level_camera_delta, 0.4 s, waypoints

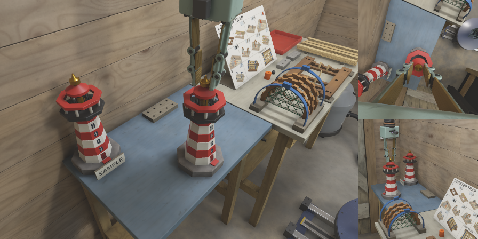R 69 344 584, 0 100 0, 87 0 -49, 37. Camera 664, 0 64 77, 100 0 0

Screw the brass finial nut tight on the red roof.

R500500500500424500500
